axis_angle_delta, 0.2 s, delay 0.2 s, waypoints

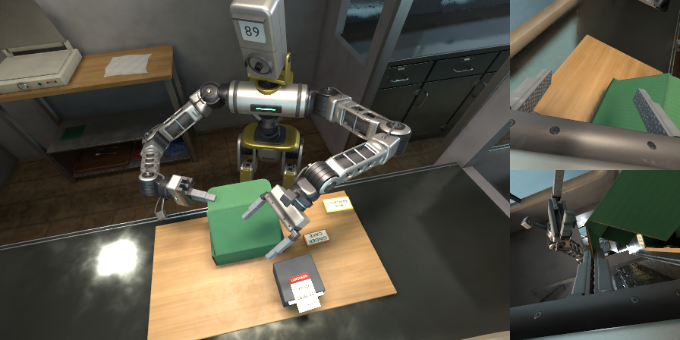R 495 -111 1127, 10 99 -5, -9 -4 -99, 2. L 599 46 1161, 53 -65 -55, -78 -63 -1, 110. Base. Camera 848 100 1731, -62 -13 -78, -16 99 -4

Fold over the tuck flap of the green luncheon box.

right position: -0.1 -0.1 -1.6; rotation: 0.34 -0.94 0.02 16.9; gripper: 0.0
left position: 0.7 -1.4 -6.8; rotation: 0.13 0.14 -0.98 9.4; gripper: 11.0
base: 0.0 0.0 0.0
